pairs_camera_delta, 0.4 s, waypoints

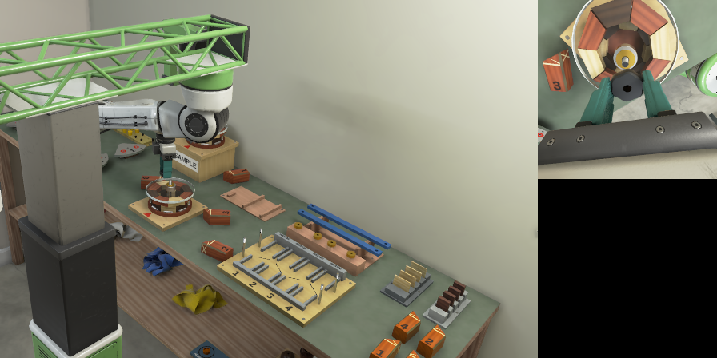R -370 -27 2000, -10 88 47, 38 47 -80, 41. Base. Camera 1126, 10 -87 -48

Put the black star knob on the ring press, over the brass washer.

position x=+15 y=+8 z=+12 rotation rx=+0.3 ry=-0.2 rz=+0.3 grip=-9 | base forward=+0 left=+0 turn_left=+0.0
